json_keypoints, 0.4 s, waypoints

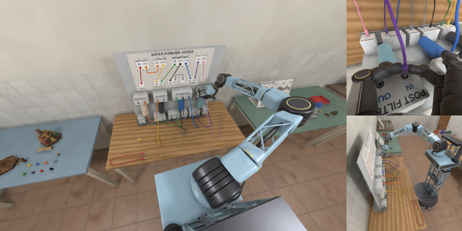R 755 -326 1141, 34 31 -89, 13 92 37, 8, tips 0 -15 157, 30 94 177, 0 16 157, -30 95 176. Base. Head -16 50. Camera 14 182 1887, 62 -18 -77, -28 -96 0
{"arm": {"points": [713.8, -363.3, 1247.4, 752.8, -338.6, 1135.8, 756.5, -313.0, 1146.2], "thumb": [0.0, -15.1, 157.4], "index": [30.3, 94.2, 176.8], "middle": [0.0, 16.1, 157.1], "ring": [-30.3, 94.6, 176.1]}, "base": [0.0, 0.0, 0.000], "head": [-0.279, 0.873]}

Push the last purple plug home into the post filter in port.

{"arm": {"points": [701.0, -357.1, 1244.3, 751.0, -333.9, 1137.2, 754.7, -315.8, 1144.7], "thumb": [0.0, -4.1, 151.5], "index": [30.3, 91.2, 177.8], "middle": [0.0, 1.1, 150.2], "ring": [-30.3, 91.6, 178.1]}, "base": [-0.2, 0.0, -0.001]}
